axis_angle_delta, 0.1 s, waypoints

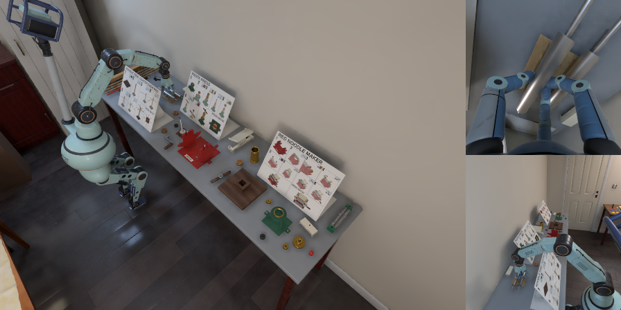R 545 -53 37, 0 0 -100, 100 0 0, 15, tips 0 -26 147, 7 8 141, -6 8 141. Base. Camera -335 -1669 1396, 44 48 -76, 72 -70 -2

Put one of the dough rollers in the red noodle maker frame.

position: -0.7 -2.2 5.5; rotation: 0.15 -0.22 -0.96 11.7; gripper: 0.0; thumb: 0.0 2.7 -1.3; index: -0.4 -1.5 -0.6; middle: 0.3 -1.6 -0.6
base: 0.0 0.0 0.0
